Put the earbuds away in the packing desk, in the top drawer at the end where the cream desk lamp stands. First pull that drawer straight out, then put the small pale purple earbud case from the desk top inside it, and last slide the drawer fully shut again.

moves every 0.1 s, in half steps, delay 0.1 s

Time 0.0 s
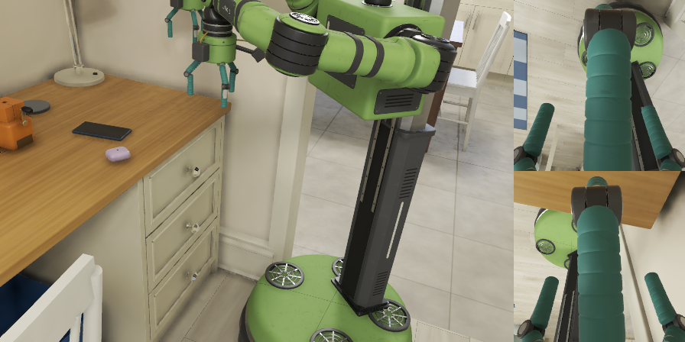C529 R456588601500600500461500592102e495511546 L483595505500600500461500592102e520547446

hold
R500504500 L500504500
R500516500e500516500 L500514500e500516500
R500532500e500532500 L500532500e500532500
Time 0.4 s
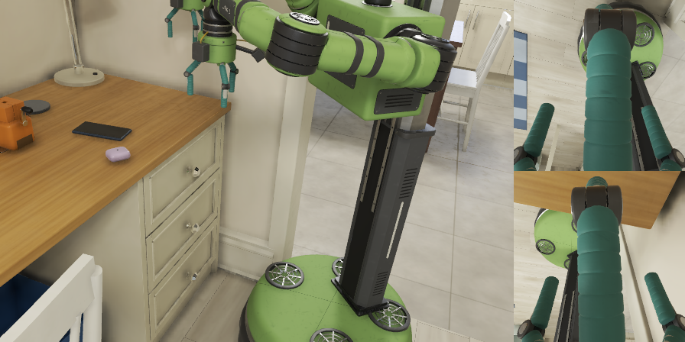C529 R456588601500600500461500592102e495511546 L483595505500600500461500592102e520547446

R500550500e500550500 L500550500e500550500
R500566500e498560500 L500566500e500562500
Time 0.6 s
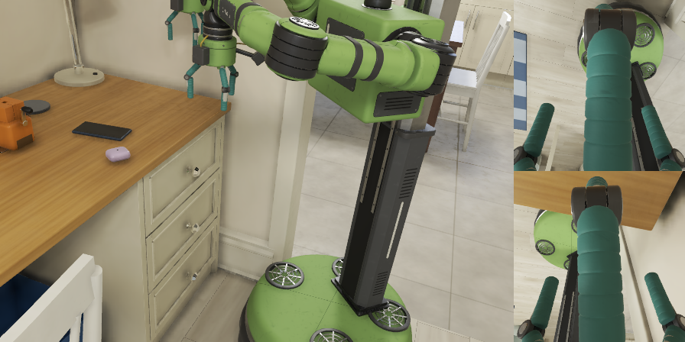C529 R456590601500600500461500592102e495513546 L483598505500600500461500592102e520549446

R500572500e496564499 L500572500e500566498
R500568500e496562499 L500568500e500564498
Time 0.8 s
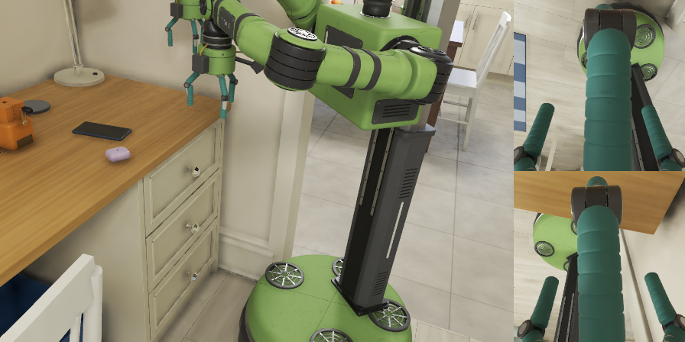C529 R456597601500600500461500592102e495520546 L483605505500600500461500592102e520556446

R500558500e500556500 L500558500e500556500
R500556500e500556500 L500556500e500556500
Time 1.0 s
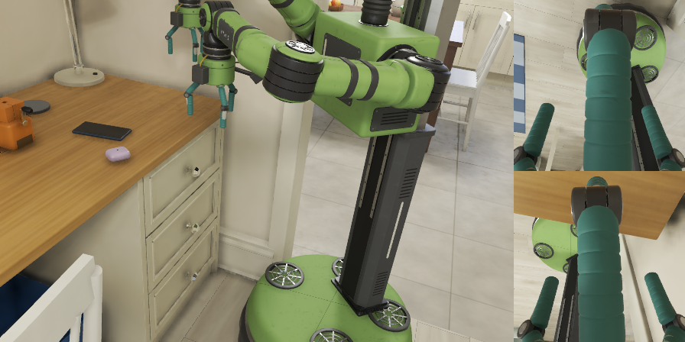C529 R456602601500600500461500592102e494525546 L483610505500600500461500592102e520561446

R500554500e502556500 L500554500e500556500
R500556500e500558500 L500558500e500558500
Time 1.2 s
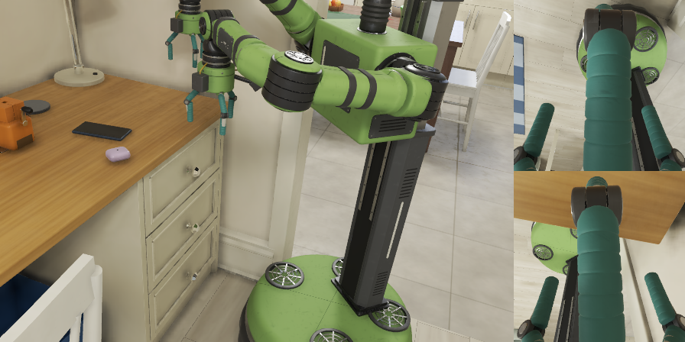C529 R456607601500600500461500592102e495529546 L483614505500600500461500592102e520565446

R500556500e500558500 L500558500e500558500
R500556500e500556500 L500556500e500556500
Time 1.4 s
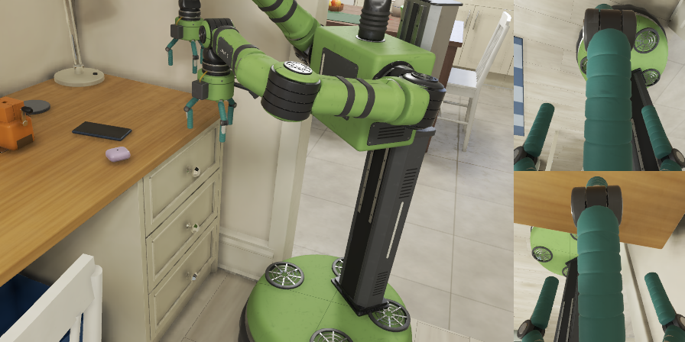C529 R456610601500600500461500592102e495531546 L483617505500600500461500592102e520567446

R500548500e502554500 L500548500e500552500
R500536500e504544501 L500534500e500542502
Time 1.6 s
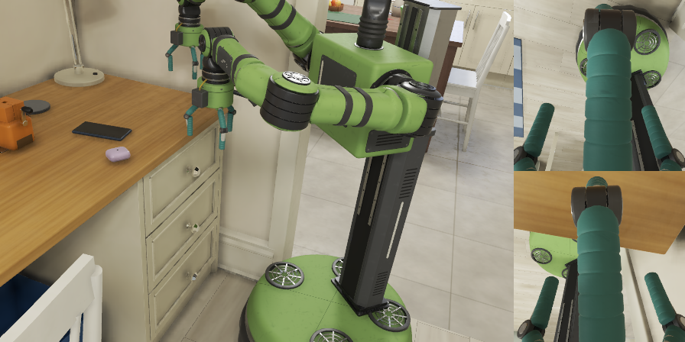C529 R456614601500600500461500592102e495536546 L483622505500600500461500592102e520572446

hold
hold
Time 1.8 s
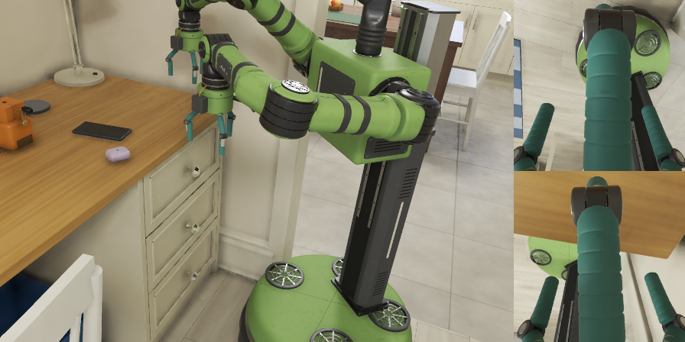C529 R456617601500600500461500592102e495540546 L483625505500600500461500592102e520576446

hold
hold
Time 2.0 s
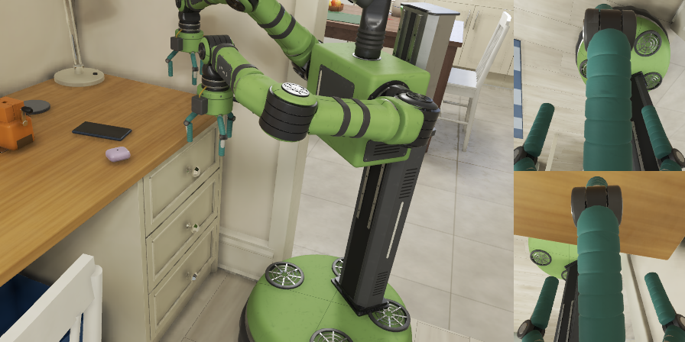C529 R456617601500600500461500592102e495541546 L483625505500600500461500592102e520577446

L500502500
hold
R500502498 L500504502
R494502483500496500500 L498514509503502505500
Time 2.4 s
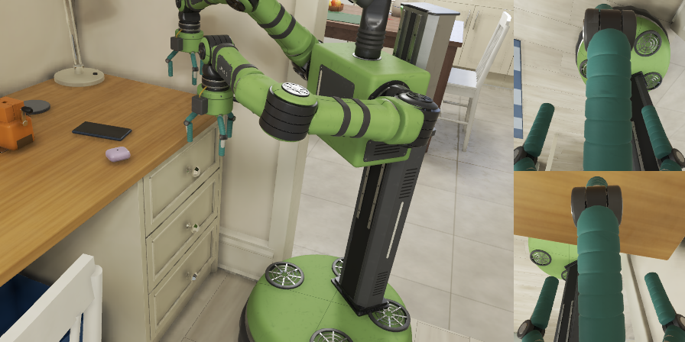C529 R456618601500600500461500592102e495541546 L483625505500600500461500592102e520577446

R486506462500490500500 L497528519507502513500
R475508434500482500500 L494548534512504524500
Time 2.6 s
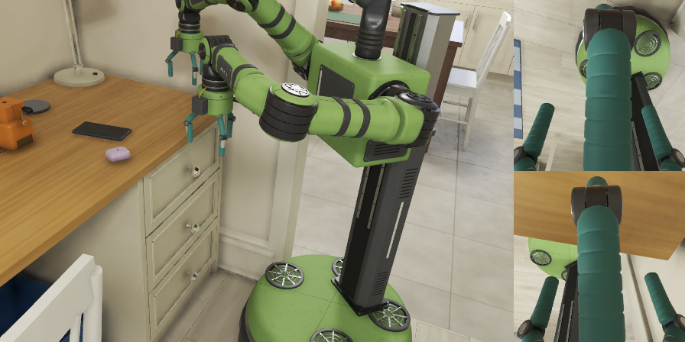C529 R456618600500600500460500592102e496541545 L483626506499600501461499592102e520578446

R468510419500478500500 L493562545518504531500
R472508431500482500500e518502473 L494552541515506525500
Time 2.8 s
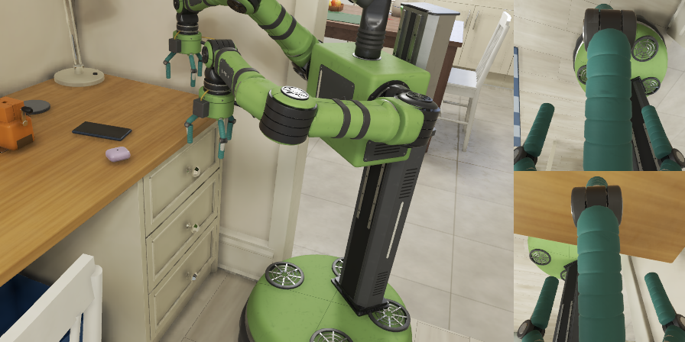C529 R454618595500600500456500590102e497543542 L483630509493600504462494592102e520581445

R483506457500488500500e516486498 L496532526510504516500
R493504481e516472517 L499514515506502509462
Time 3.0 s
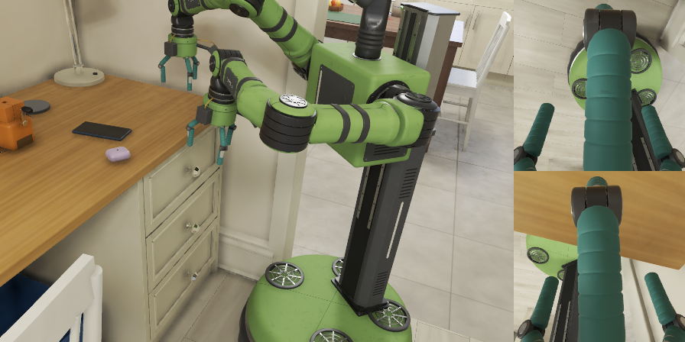C529 R452619590500600500451500587102e497543540 L482634511486599507464488592102e520583444

R489504472500492500500e515478509 L498524523508502515500
R478506444500484500500 L496548540515504525500
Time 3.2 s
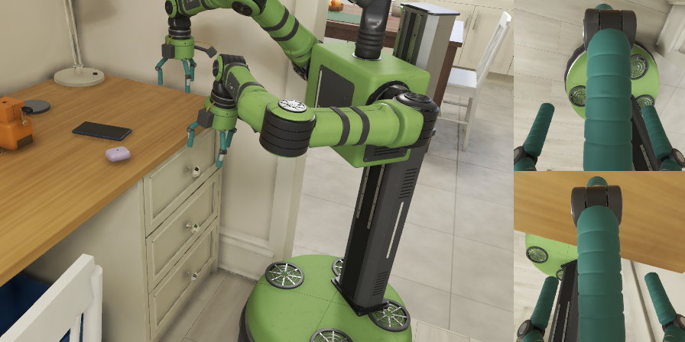C529 R451619588500600500450500586102e499541541 L482635513484598509465485592101e520584444

R466510414500476500500 L492568558521506536500
R458512399500472500500e513514468 L490578566525508541500
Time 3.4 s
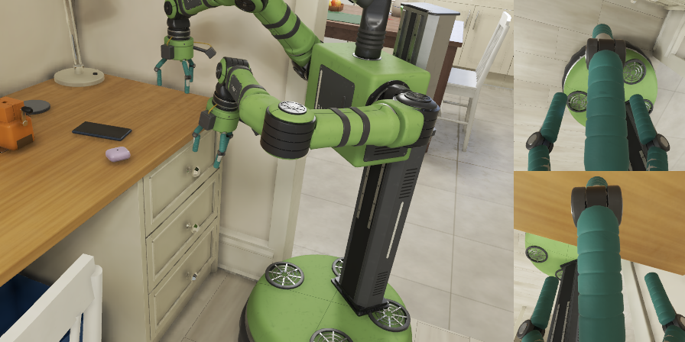C529 R450620585500600500447500585102e500540541 L482637515479597512466481592064e520585443

R459514395500472500500e512506481 L489576571526508545500
R460514397498472500500e509496496 L492574574526510545500
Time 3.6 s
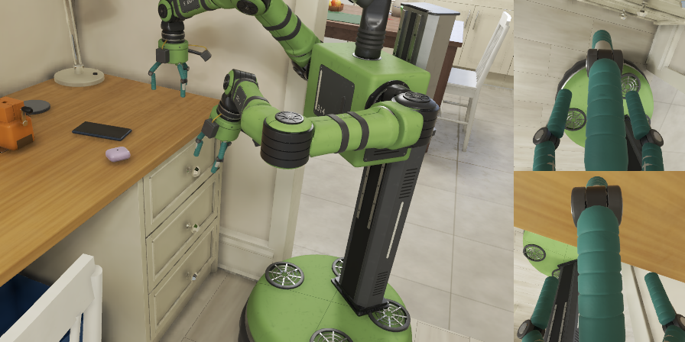C529 R446621575500600501440500580102e501542537 L481645521466592520472470591064e520593443

R460514397498472500500e505498495 L492570574526510547500
R458514397498472500500e499506494 L494568574528510547500
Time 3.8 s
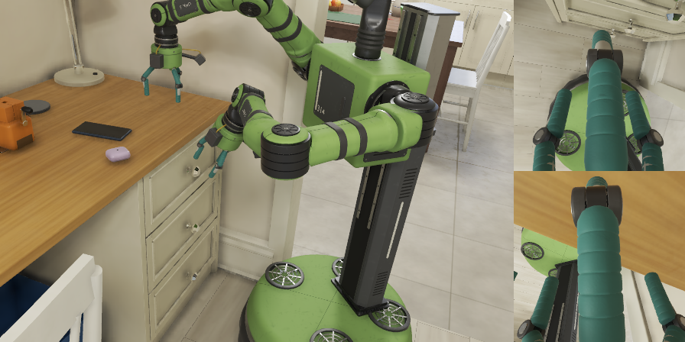C529 R443622567500600500434500575102e502541537 L480651527456586527478461589064e521600444

R459514395498472500500e495516487 L493566572528510547500
R459514395500472500500e491520488 L495564571528508547500
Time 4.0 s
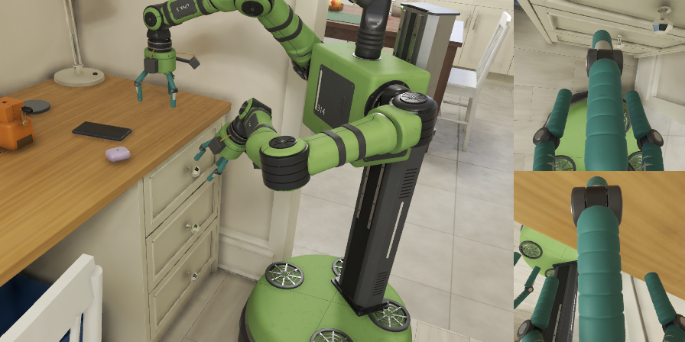C529 R441623561500600500430500571102e501542537 L479655531449580532484455588064e521604444

R459512395500472500500e487524489 L497560571526508545500
R459512395500472500500 L499558570526508547500
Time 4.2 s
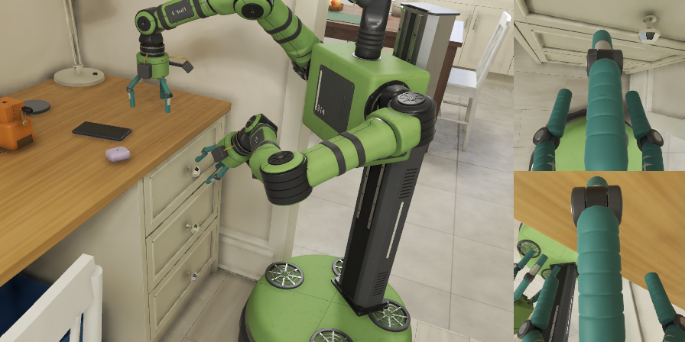C529 R437624553500600500424500565102e501543536 L479660537441570539492446584064e523612446

R458512397498472500500 L500556568526508547500
R458514397498472500500 L500556566526508547500
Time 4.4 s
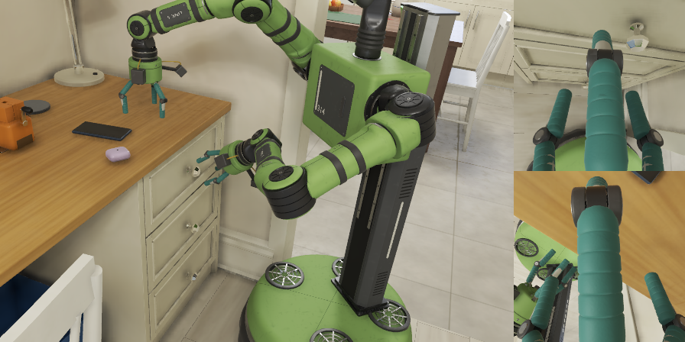C529 R433625543501600501419500558102e499547534 L478665544432557546503439579064e528626449

R460514397498472500500 L503554561526508545500e570610540
R460514397499472502500 L504550557523508542500
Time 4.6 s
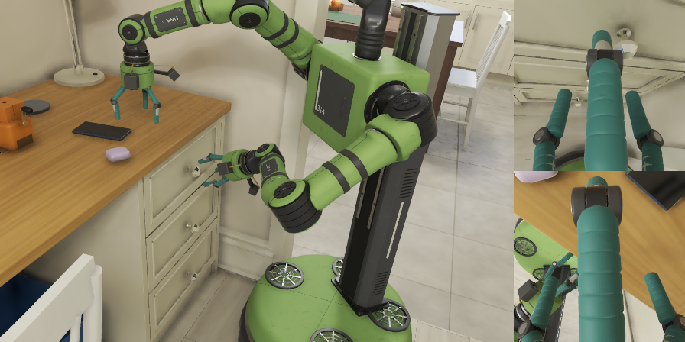C529 R431626537501600500415500553102e498549533 L478669548428547550510435576064e531631451

R465512408499476502500e473560482 L506544548519508536500
R470512423498480500500e476560485 L507536537515506529500
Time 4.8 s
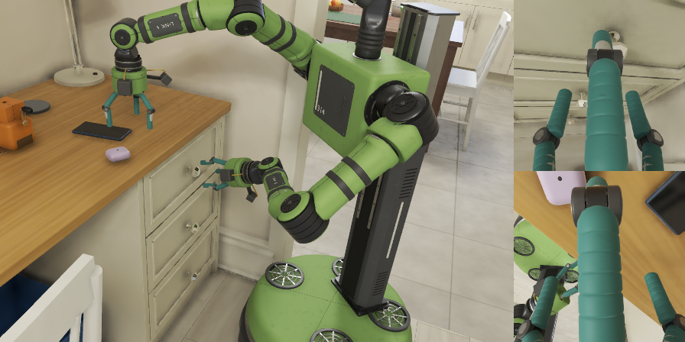C529 R427627527500600500411500545102e494555532 L479673553423532556522432570064e539642456

R479508448500486500500 L506524523509504520500
hold
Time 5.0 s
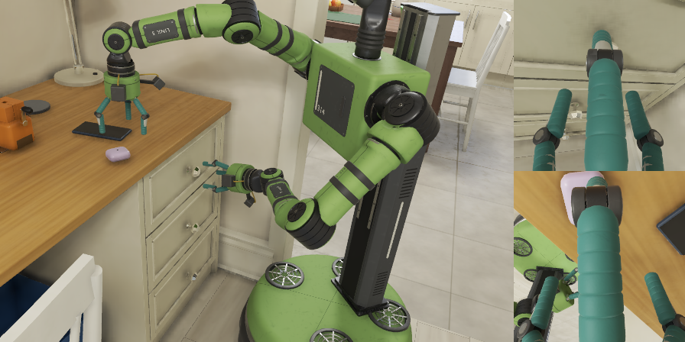C529 R425628522500600500409500541102e493558531 L479675556422526558527431567064e541645457

hold
R500500498
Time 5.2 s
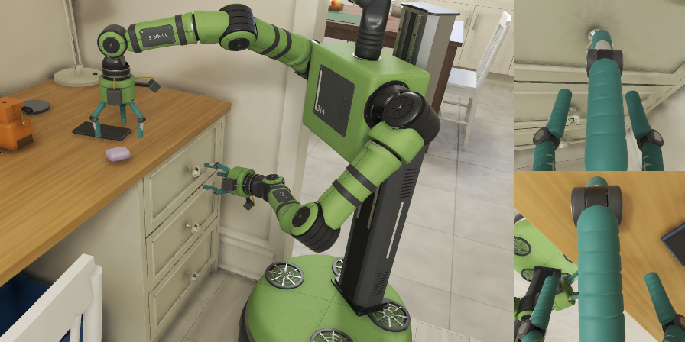C529 R424628519500600501408500538102e492561530 L480677557422521559531431565064e544648459

hold
hold
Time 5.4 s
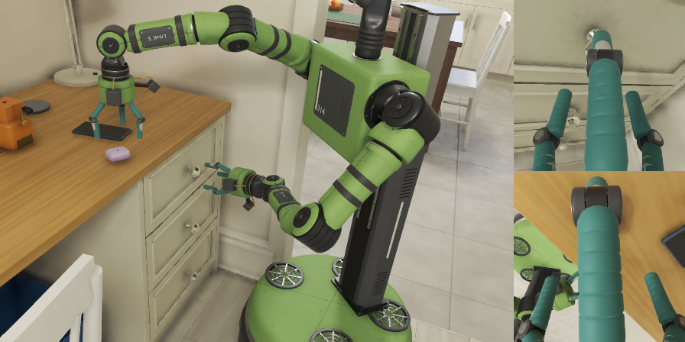C529 R424628519500600500408500538102e492561530 L480677557422521559531431565064e544648459

L483506513
L466510527500500500493
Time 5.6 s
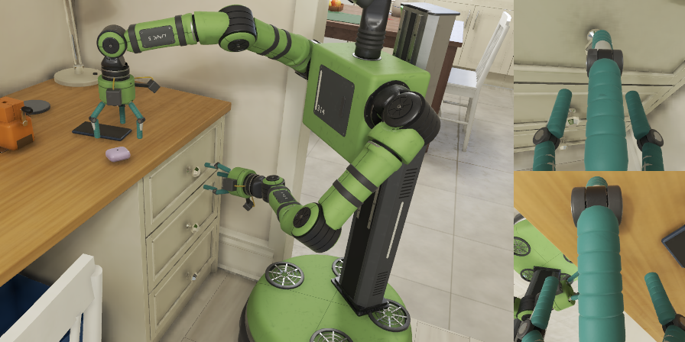C529 R424628518500600500408500538102e492561530 L479677558422521559531431565064e544648459

L446516540
L437518546
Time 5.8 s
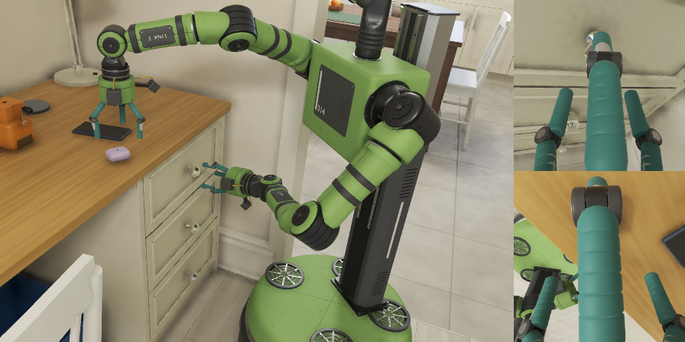C529 R424628518500600500408500538102e492561530 L475678560422520559531431565057e543648463

L443516543e477494564
L453512536
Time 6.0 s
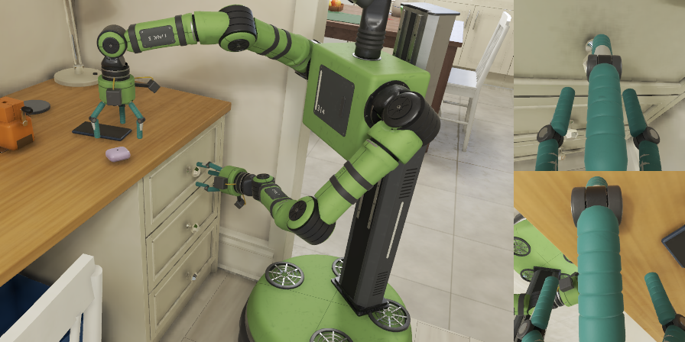C529 R424628518500600500408500538102e492561530 L470680564422520559531431565057e541648469

L469508524
L481506513
